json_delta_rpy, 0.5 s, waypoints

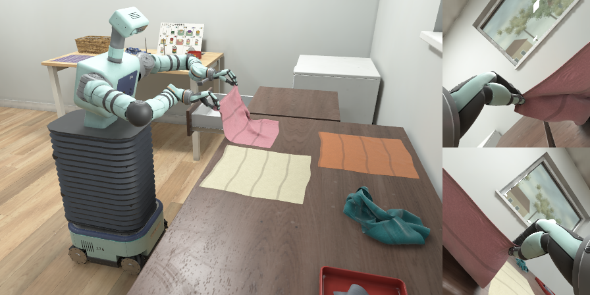R 605 -76 937, 75 -2 -66, 66 -2 75, 0, tips 9 34 104, 15 39 104, 2 42 105. L 617 207 960, 75 -3 -66, -66 4 -75, 0, tips 15 -38 105, 16 -46 106, 4 -37 105. Base. Camera 973 -1470 1437, -22 88 -43, 97 24 0

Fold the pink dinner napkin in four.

{"right": {"position": {"x": -25.3, "y": 34.7, "z": 69.5}, "rotation": {"roll": 0.0, "pitch": 6.5, "yaw": -3.0}, "thumb": {"thumb_x": 5.5, "thumb_y": 15.7, "thumb_z": -5.8}, "index": {"index_x": 1.1, "index_y": -9.0, "index_z": -3.3}, "middle": {"middle_x": 1.1, "middle_y": -6.0, "middle_z": -3.2}}, "left": {"position": {"x": -1.0, "y": 36.8, "z": 57.2}, "rotation": {"roll": 0.7, "pitch": 6.5, "yaw": -4.4}, "thumb": {"thumb_x": -0.3, "thumb_y": -17.1, "thumb_z": -6.7}, "index": {"index_x": 0.0, "index_y": 13.6, "index_z": -5.4}, "middle": {"middle_x": 0.3, "middle_y": 3.7, "middle_z": -2.2}}}
